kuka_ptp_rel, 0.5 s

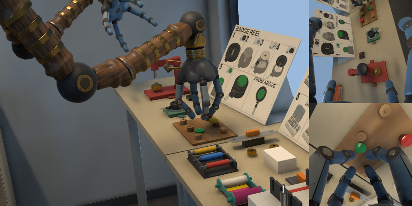R joints 2 24 -19 85 7 -107 23, 693 -117 79, 1 -2 -100, 100 -10 1, 38, tips 0 -29 178, 29 0 178, 0 28 178, -28 0 178. L joints 60 27 -29 96 76 -111 24, 634 401 297, 30 -78 -56, -93 -38 3, 195, tips 0 110 179, 110 0 179, 0 -110 179, -110 0 179. Torso joints 473. Camera 138 -1574 621, 26 92 -30, 95 -30 -11

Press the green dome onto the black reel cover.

R: PTP_REL {A1 -0.08, A2 0.13, A3 0.44, A4 -0.31, A5 1.07, A6 0.04, A7 -0.04}
R: GRIP(29.4)
R: SET_thumb({thumb_x 0.0, thumb_y 2.5, thumb_z -0.3})
R: SET_index({index_x -1.6, index_y 0.0, index_z -0.3})
R: SET_middle({middle_x 0.0, middle_y -2.3, middle_z -0.7})
R: SET_ring({ring_x 2.3, ring_y 0.0, ring_z -0.7})
